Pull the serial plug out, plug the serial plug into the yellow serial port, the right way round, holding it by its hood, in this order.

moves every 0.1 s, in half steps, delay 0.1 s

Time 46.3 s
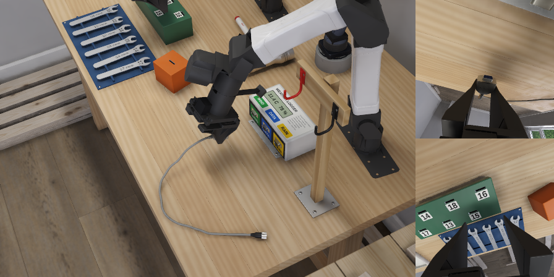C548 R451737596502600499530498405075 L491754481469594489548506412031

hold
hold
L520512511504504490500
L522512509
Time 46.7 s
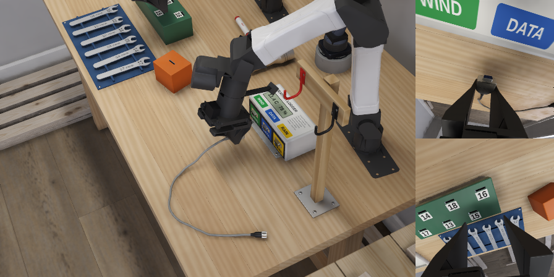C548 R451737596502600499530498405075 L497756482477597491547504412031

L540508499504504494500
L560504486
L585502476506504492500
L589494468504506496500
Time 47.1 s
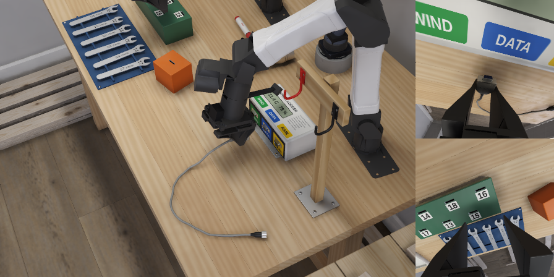C548 R451737596502600499530498405075 L503758482481598492547502412031

L565490456500504500500
L543496451494506504500
L529504457492506502500
L521508463492506502500
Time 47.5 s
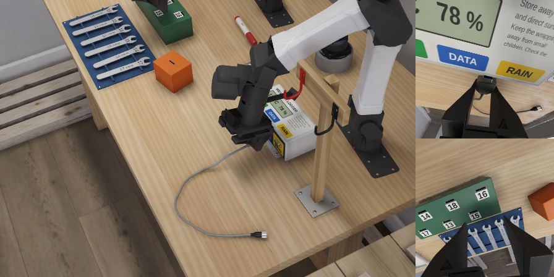C548 R451737596502600499530498405075 L511757475480598491548502412031

L517506472492506504500
L511502478492506506500
L508500482
hold
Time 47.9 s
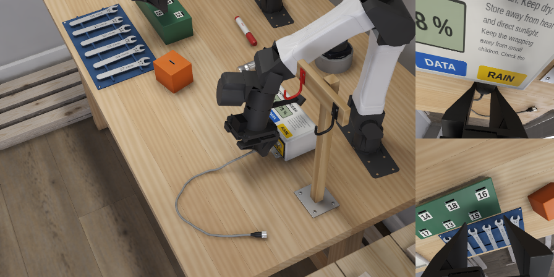C548 R451737596502600499530498405075 L513758473480598490546501411031

L502498486
hold
L500498488494500504500
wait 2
L502498496498502506500
L502496504502502506500
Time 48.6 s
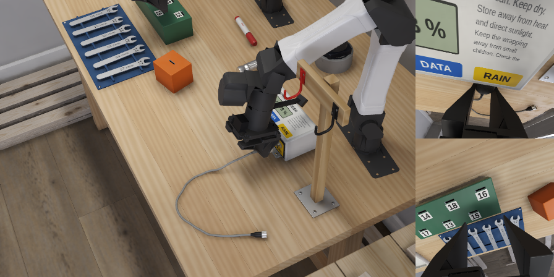C548 R451737596502600499530498405075 L513758473480597490546500411031

L504498506504502506500
L504498506
L504498504
hold
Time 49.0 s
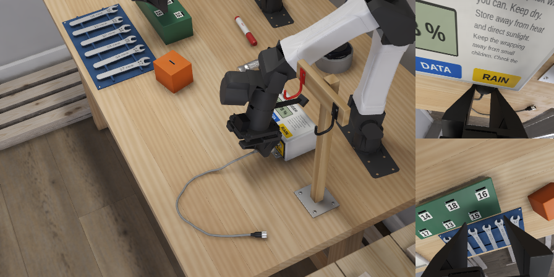C548 R451737596502600499530498405075 L514758473479597490545501411031

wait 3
L510496502502500498500
L516494502500500496500
L520494503500500494500
L524494505502500492500
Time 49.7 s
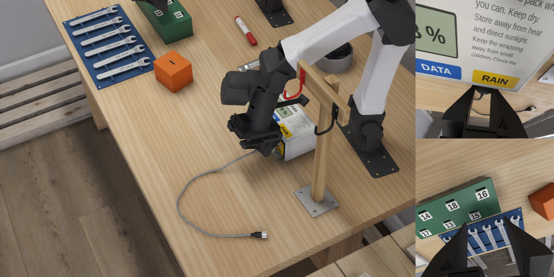C548 R451737596502600499530498405075 L514758473480597490545501411031

L534496509504500488500
L550500517509500480500
L579502530513502468500
L617506543519502455500
L674502565528502431500
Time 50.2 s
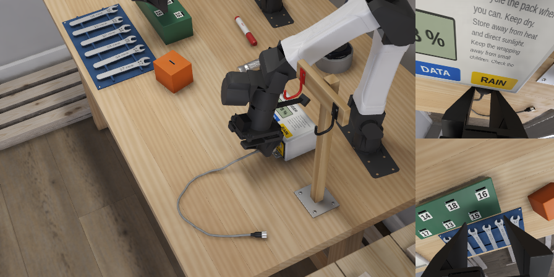C548 R451737596502600499530498405075 L516758474482598491545500411031

L734492587537500407500
L791468600543500381500
L833446611550498359500
L839442611552498353500
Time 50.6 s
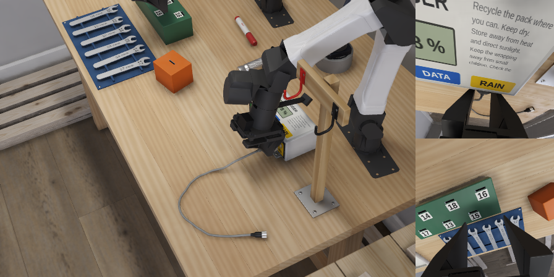C548 R451737596502600499530498405075 L518758475482598491545500410031

L815446605550498361500
L726470580537500401500
L629494554522502445500
L557496530511500476500
L506496514502500498500
L496494510502500502500
L498494510
L500494510502500500500
hold
L504496510502500498519
hold
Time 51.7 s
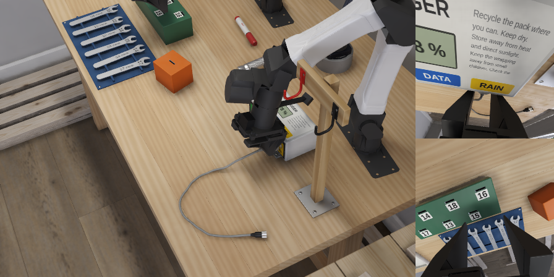C548 R451737596502600499530498405075 L517758475479597490545500411031

hold
hold
L500492508
L492472506502500504500
L484446502502500508510
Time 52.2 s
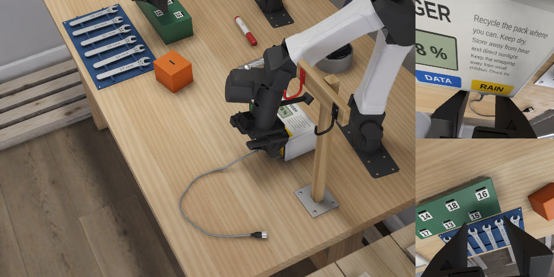C548 R451737596502600499530498405075 L517758475480598490545500411050

L478418499502500510500
L474394497502500512521
L476388493504500504500
L484396494504500494500
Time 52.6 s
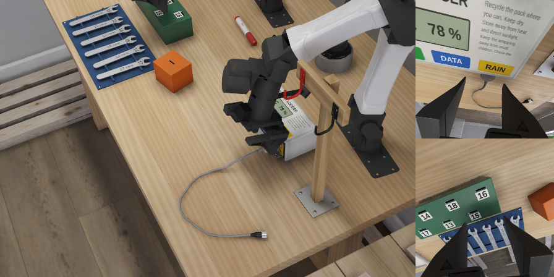C548 R451737596502600499530498405075 L513747474475596489545502411075

L494412492504502486500
L502436490
L512464494
L518482499
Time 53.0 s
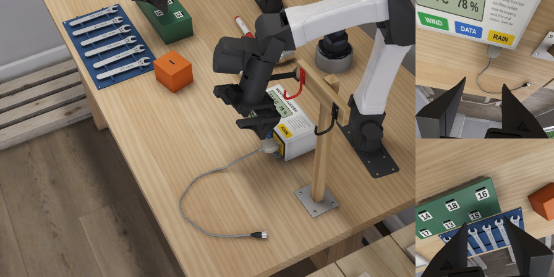C548 R451737596502600499530498405075 L509735473476596490546502411075

hold
L512494500504502492500
hold
hold
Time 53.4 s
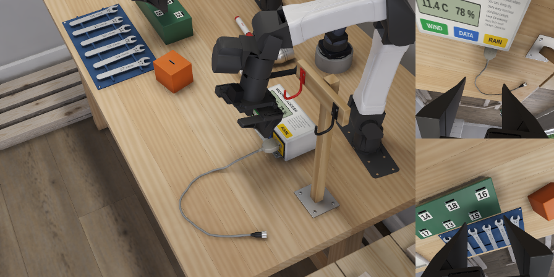C548 R451737596502600499530498405075 L511735473480598490545500411075

hold
hold
hold
hold
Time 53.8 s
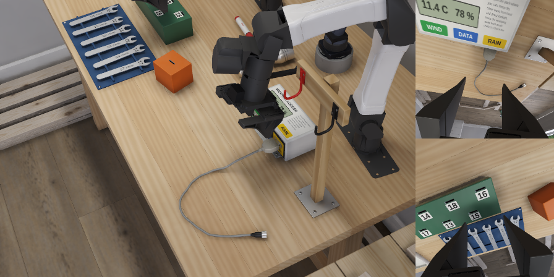C548 R451737596502600499530498405075 L512735473481598490546500411075

hold
hold
hold
hold
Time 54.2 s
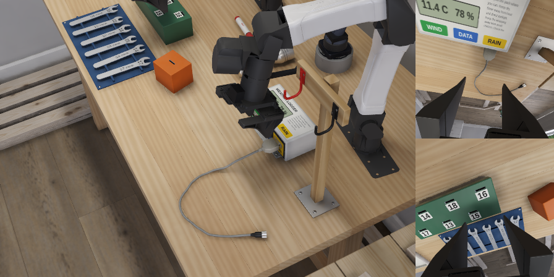C548 R451737596502600499530498405075 L512735473481598490546500411075

hold
hold
hold
hold
L496496500
done
